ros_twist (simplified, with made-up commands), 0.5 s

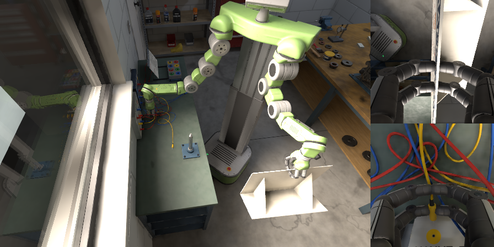R 431 -528 45, 3 -3 -100, 67 74 0, 0, tips 18 -6 130, 18 5 130, -18 10 129, -18 -10 129. L 365 492 280, 0 1 -100, 70 72 1, 0, tips 18 13 129, 18 -2 128, -18 -2 129, -18 13 129. Base. Camera 1071 376 1250, -48 -41 -78, -64 77 -1

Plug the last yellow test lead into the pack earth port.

right_twist: {linear: {x: 0.018, y: -0.015, z: -0.002}, angular: {x: -0.01, y: -0.03, z: -0.06}}
right_gripper: {position: 0.000}
right_thumb: {thumb_x: 0.000, thumb_y: 0.000, thumb_z: 0.000}
right_index: {index_x: 0.000, index_y: 0.000, index_z: 0.000}
right_middle: {middle_x: 0.000, middle_y: 0.000, middle_z: 0.000}
right_ring: {ring_x: 0.000, ring_y: 0.000, ring_z: 0.000}
left_twist: {linear: {x: 0.000, y: 0.000, z: 0.000}, angular: {x: 0.00, y: 0.00, z: 0.00}}
left_gripper: {position: 0.000}
left_thumb: {thumb_x: 0.000, thumb_y: 0.000, thumb_z: 0.000}
left_index: {index_x: 0.000, index_y: 0.000, index_z: 0.000}
left_middle: {middle_x: 0.000, middle_y: 0.000, middle_z: 0.000}
left_ring: {ring_x: 0.000, ring_y: 0.000, ring_z: 0.000}
cmd_vel: {linear: {x: 0.000, y: 0.000}, angular: {z: 0.000}}
